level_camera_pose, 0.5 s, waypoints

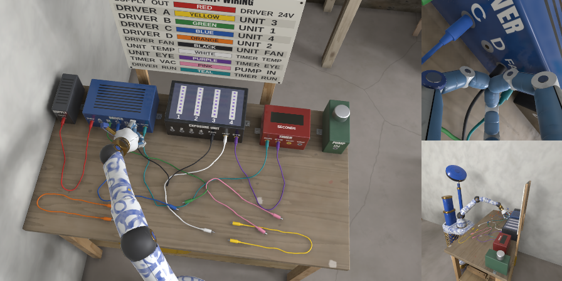R -275 1427 687, 13 72 68, 92 -34 19, 1, tips 0 -11 132, 4 2 129, -9 5 133. Base. Camera 1478, 0 91 42, 100 0 0
R431857422513572568592466519001t500500500i500500500m500500500 B500500500

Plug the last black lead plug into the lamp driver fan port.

R431857421513572569592465518008t500496500i508505503m496502499 B501500499
